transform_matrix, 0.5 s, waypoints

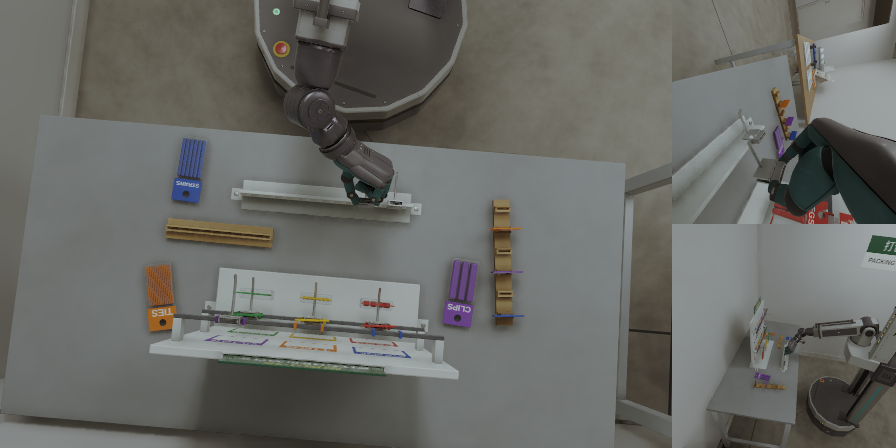R 600 205 863, 63 18 -76, -27 96 0, 6, tips 15 27 122, 16 63 122, 7 32 75, -8 28 68, -16 31 58. Base. Camera 777 204 2066, -9 -3 -99, -34 94 0
matrix: -0.729 -0.269 0.630 0.600 -0.201 0.963 0.178 0.205 -0.655 0.003 -0.756 0.863; gripper: 0.006; thumb: 0.015 0.027 0.122; index: 0.016 0.063 0.122; middle: 0.007 0.032 0.075; ring: -0.008 0.028 0.068; little: -0.016 0.031 0.058
base: 0.000 0.000 0.000

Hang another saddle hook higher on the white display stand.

matrix: -0.738 -0.269 0.619 0.660 -0.203 0.963 0.178 0.199 -0.644 0.006 -0.765 0.965; gripper: 0.000; thumb: 0.017 0.042 0.117; index: 0.018 0.049 0.118; middle: 0.007 0.032 0.071; ring: -0.008 0.028 0.064
